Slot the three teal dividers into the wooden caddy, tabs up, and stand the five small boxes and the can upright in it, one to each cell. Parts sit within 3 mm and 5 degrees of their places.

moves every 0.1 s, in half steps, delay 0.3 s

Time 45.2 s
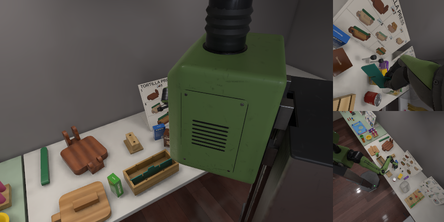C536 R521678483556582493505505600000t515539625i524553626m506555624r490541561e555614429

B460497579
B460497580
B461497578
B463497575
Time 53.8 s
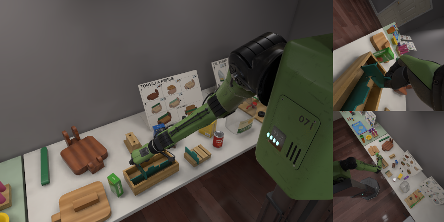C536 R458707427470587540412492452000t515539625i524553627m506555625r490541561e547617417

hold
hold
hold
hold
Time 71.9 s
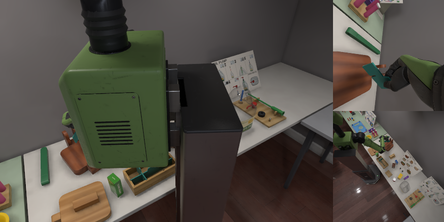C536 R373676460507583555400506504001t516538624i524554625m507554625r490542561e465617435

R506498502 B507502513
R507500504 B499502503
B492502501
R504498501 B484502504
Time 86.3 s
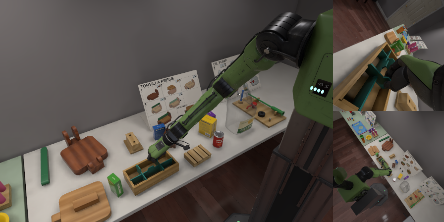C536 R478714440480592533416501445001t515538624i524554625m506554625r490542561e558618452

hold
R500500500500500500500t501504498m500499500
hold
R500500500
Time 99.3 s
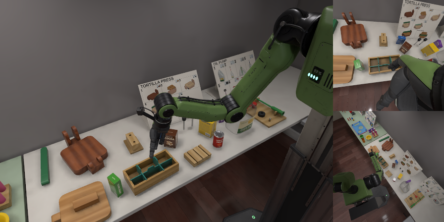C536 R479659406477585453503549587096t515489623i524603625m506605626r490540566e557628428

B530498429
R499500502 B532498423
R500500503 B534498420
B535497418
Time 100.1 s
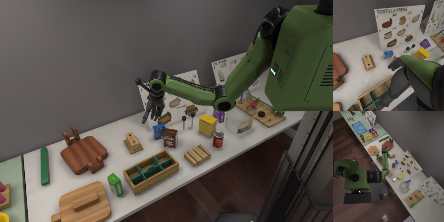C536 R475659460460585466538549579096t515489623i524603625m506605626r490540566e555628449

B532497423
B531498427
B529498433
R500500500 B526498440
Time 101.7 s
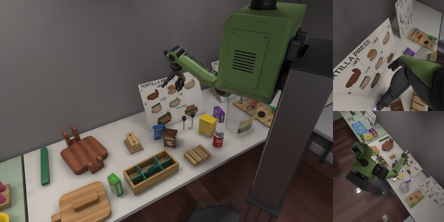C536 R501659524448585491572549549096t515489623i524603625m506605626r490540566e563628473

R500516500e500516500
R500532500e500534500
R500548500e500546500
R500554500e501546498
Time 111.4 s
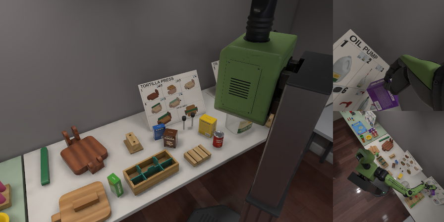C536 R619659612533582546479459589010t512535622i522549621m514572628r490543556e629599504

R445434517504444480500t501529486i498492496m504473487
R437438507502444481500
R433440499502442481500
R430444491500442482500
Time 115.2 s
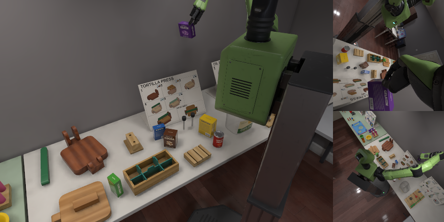C536 R531579553456589511485505401006t523539622i522551622m499568628r490543556e587527511

B477499557
B474499563
B472498570
B470498576
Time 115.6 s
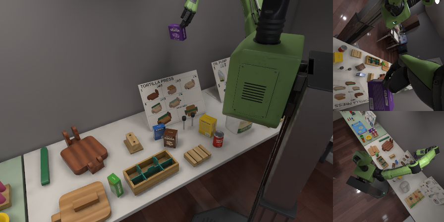C536 R515579542455589505499505400006t523539622i522551622m499569628r490543556e577527508

R497498497 B468498579
B468498581
R501498498 B467497585
B466497586
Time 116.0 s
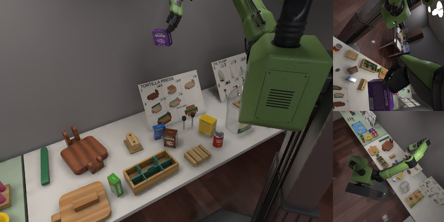C536 R496579521455589495520505402006t523539622i522551622m499569628r490543556e564527501

B466497585
R501498498502500501500 B467497582
B467497580
B469498576
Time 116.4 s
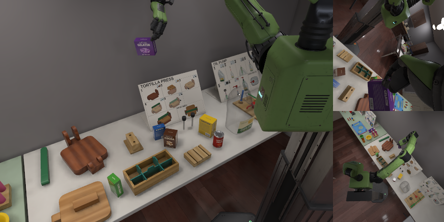C536 R480579492458589484543505410006t523539622i522551622m499569628r490543556e550527489

R502500501 B471498572
B473498568
B475498562
B478498554
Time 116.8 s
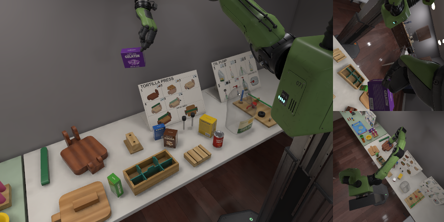C536 R472578463462589475563505422006t523539622i522551622m499569628r490543556e540526476

R500498503 B481499546
B485499537
B489499529
R499500502500500500500 B492499521
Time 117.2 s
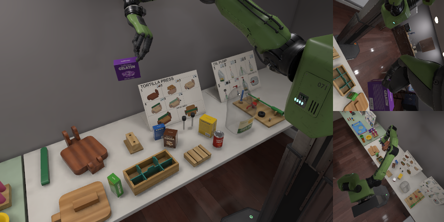C536 R470578441467589469575505434006t523539622i522551622m499569628r490543556e535527465

B496499511
R500500500
hold
hold
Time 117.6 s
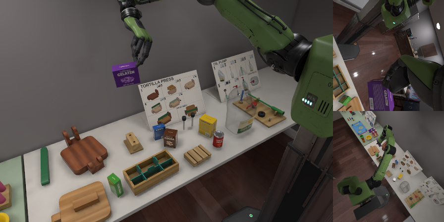C536 R470578433469589468578505438006t523539622i522551622m499569628r490543556e534527461

hold
hold
B500500500
R501502498
R500510500e500510500
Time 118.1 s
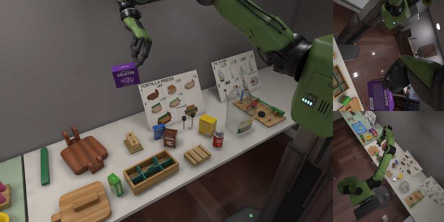C536 R470578433469589467579505438006t523539622i522551622m499569628r490543556e534527461

R500518500e500520500
R500524500e500526500
R500528500e500530500
R501536498e500538500
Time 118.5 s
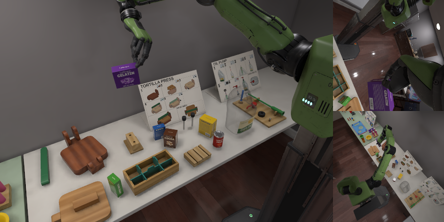C536 R470580433469589467579505438006t523539622i522551622m499569628r490543556e534529461

R501542498e500544500
R501548498e500546500
R500554500e499548502
R502554501e499550502
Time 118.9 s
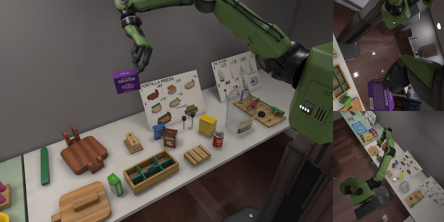C536 R470587433469589467578505438006t523539622i522551622m499569628r490543556e534536461

R502550501e499548502
R503548500e500546500
R501548498e500546500
R501546498e500546500
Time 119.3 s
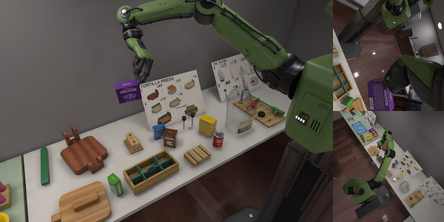C536 R470598433469589467579505438006t523539622i522551622m499569628r490543556e534547461

R501544498e500546500
R502544501e500546500
R502546501e500546500
R502546501e500546500
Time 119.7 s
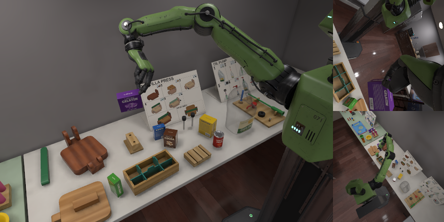C536 R470608433469589467579505438006t523539622i522551622m499569628r490543556e534557461

R501548498e500546500
R501548498e500546500
R501548498e500546500
R502548501e500546500
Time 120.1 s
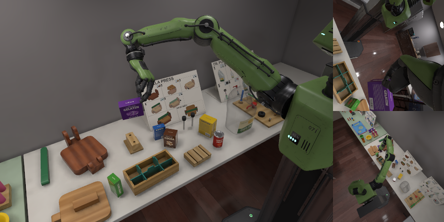C536 R470618433469589467579505438006t523539622i522551622m499569628r490543556e534567461

R502544501e500546500
R502544501e500546500
R501546498e500546500
R501548498e500546500
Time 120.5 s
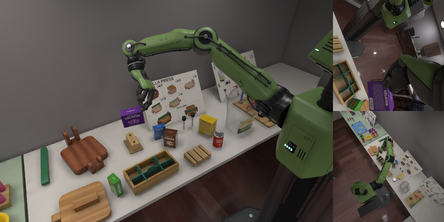C536 R470628433469589467579505438006t523539622i522551622m499569628r490543556e534577461

R501548498e500546500
R500546500e500546500
R502546501e500546500
R503548500e500546500
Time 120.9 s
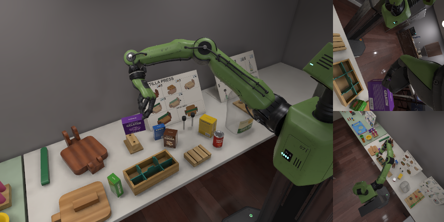C536 R470638433469589467579505438006t523539622i522551622m499569628r490543556e534587461

R501546498e500546500
R501546498e500546500
R500546500e500546500
R502548501e500548500
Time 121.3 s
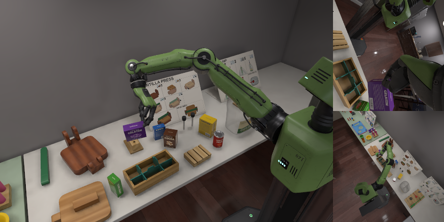C536 R470648433469589467579505438006t523539622i522551622m499569628r490543556e534597461

R502546501e500546500
R501546498e500546500
R501546498e500546500
R501546498e500546500
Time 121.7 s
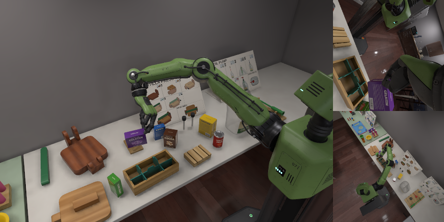C536 R470658433469589467579505438006t523539622i522551622m499569628r490543556e534607461

R502542501e500546500
R502536501e501544498
R500530500e501536498
R501522498e500526500
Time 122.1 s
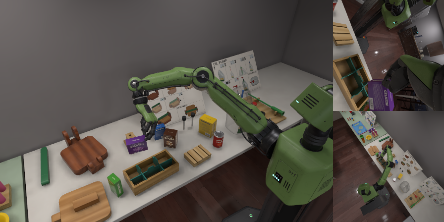C536 R470668433469589467579505438006t523539622i522551622m499569628r490543556e534617461

R501516498e500516500
R501510498
R500504500
hold
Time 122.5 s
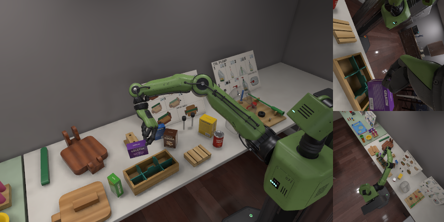C536 R470674433469589467579505438006t523539622i522551622m499569628r490543556e534623461

hold
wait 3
R503504500500498500500
R507508498497494500500
R511514499496490499500
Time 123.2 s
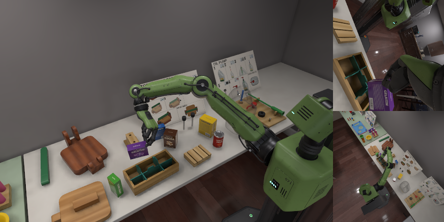C536 R470675433469589467579505438006t523539622i522551622m499569628r490543556e534623461

R516518500493488499500
R521524499491484498500
R525528498491480498500
R525530498488478498500
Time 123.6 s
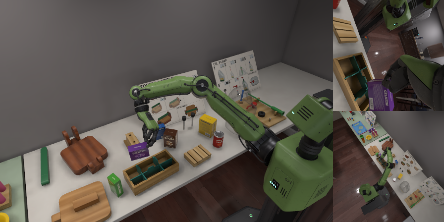C536 R472677433471589464581503442006t523539622i522551622m499569628r490543556e534624462

R528530497488478498500
R528528497487480497500
R525526498488482498500
R521526499488484498500
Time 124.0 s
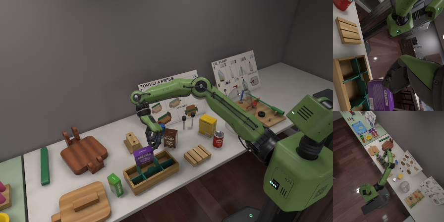C536 R477683432478586454589498454006t523539622i522551622m499569628r490543556e533627464

R517526498491488498500
R511524499496494499500
R506518499497496500500
R503510500
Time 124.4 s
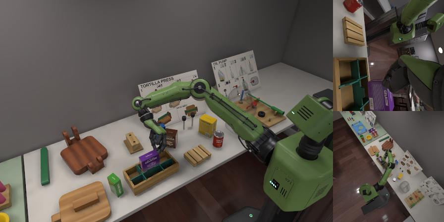C536 R482688431485582444594494466006t523539622i522551622m499569628r490543556e533630466

R500502500500500500500
hold
hold
hold
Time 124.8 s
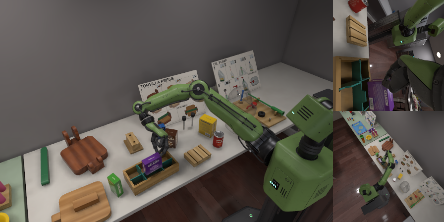C536 R483691431487581442595493469006t523539622i522551622m499569628r490543556e532631466

hold
R501500498
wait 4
R502502501497500500500
R502506501
R500510500
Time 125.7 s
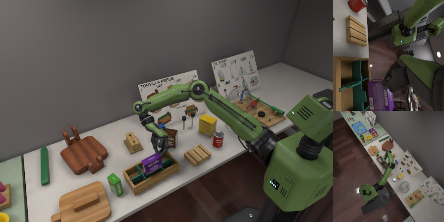C536 R483691431487581443595493468006t523539622i522551622m499569628r490543556e532631466

R500514500
R500516500
R500518500
R498518499
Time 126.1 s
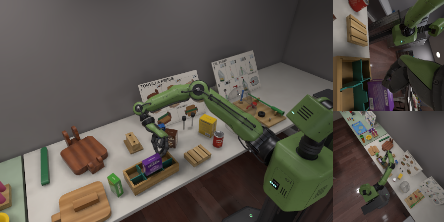C536 R483693431487580442595493468006t523539622i522551622m499569628r490543556e532632467

R500518497
R501514498
R500508500
hold
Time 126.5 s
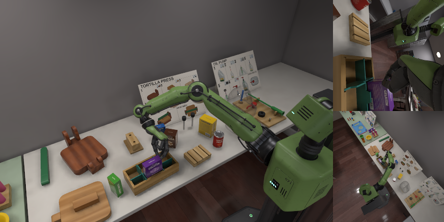C536 R483697431487580442595493468006t523539622i522551622m499569628r490543556e531634467

hold
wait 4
R500510500
R500522500
R501530498502500501500
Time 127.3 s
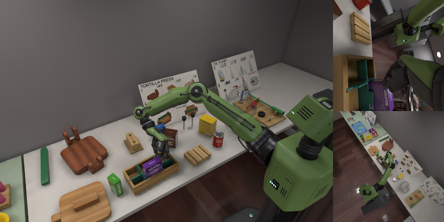C536 R483699431487580442595493468006t523539622i522551622m499569628r490543556e531634467

R501532498
R501530498
R501526498
R500518500500500503500
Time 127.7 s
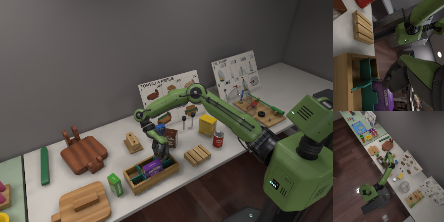C536 R483704431486581442595493468006t523539622i522551622m499569628r490543556e530636467

R500512500
hold
hold
hold
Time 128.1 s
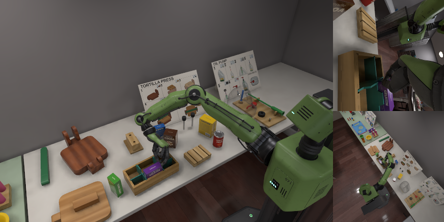C536 R483708431486580442595494468006t523539622i522551622m499569628r490543556e529638467

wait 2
Rt498523489i499492497m506477490
Rt494508496i501503500m506485493r500498504
Rt492491501i502514502m505496496r500498507
Rt491484503i502517503m503502497r500499507
Rt490484503i501517503m502502497r500499506
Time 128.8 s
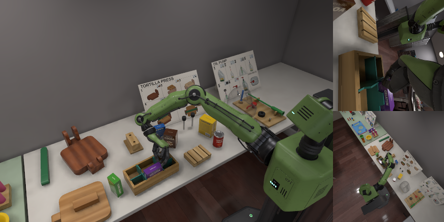C536 R484708431486580442595494468007t524539622i522551623m502569629r490543557e529638467

Rt493488501i500508501m502501498
Rt498496500m502500499
Rt501501500m502500500
Rt502503500
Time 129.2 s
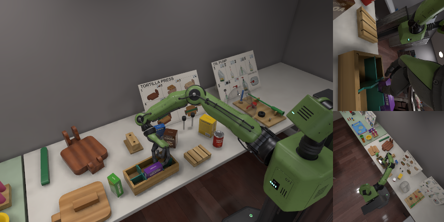C536 R484709431486580442595494468035t514521625i524571626m505571625r490540565e529638467

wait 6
R500494500
R500488500e502488501
R501480498e502478501
R503474500e500470503
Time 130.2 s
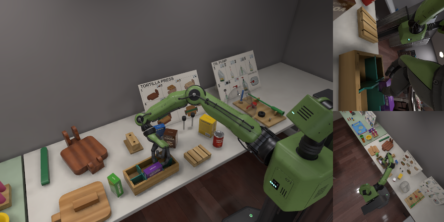C536 R484709431485580442595494468033t515522625i524571626m507571625r490540566e529638467

R503468500e502468501
R500460500e502462501
R500454500e502458501
R500448500e502454501
